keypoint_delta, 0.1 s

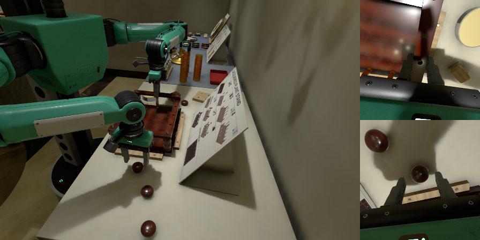R -120 468 410, 0 100 0, -98 0 22, 58. L -89 412 785, -1 100 0, 12 0 99, 25. Base. Camera 514, 3 58 81, 100 -5 0

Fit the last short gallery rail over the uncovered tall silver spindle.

R500517500500501500500501500 L500504500498499475504499526 B500500500
